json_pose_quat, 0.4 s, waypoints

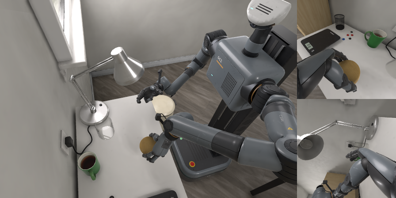R 475 -65 153, 14 85 51, 98 -3 -20, 96, tips 17 -13 122, 29 106 123, 6 107 124, -13 41 66. L 544 165 86, 33 -50 -80, -47 -82 33, 78, tips 17 0 124, 28 -94 125, 6 -94 125, -13 -42 57. Camera 656 491 856, -19 -60 -78, -96 27 2
{"right": {"position": [0.475, -0.065, 0.153], "rotation": [0.639, -0.413, -0.274, -0.589], "gripper": 0.096, "thumb": [0.017, -0.013, 0.122], "index": [0.029, 0.106, 0.123], "middle": [0.006, 0.107, 0.124], "ring": [-0.013, 0.041, 0.066]}, "left": {"position": [0.544, 0.165, 0.086], "rotation": [0.223, 0.928, -0.199, 0.223], "gripper": 0.078, "thumb": [0.017, 0.000, 0.124], "index": [0.028, -0.094, 0.125], "middle": [0.006, -0.094, 0.125], "ring": [-0.013, -0.042, 0.057]}}

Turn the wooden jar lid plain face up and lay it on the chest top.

{"right": {"position": [0.475, -0.065, 0.154], "rotation": [0.640, -0.415, -0.271, -0.587], "index": [0.029, 0.105, 0.124]}, "left": {"position": [0.549, 0.177, 0.065], "rotation": [0.115, 0.925, -0.277, 0.234], "gripper": 0.063, "thumb": [0.018, -0.017, 0.125], "index": [0.027, -0.086, 0.126], "middle": [0.006, -0.086, 0.125], "ring": [-0.013, -0.041, 0.058]}}
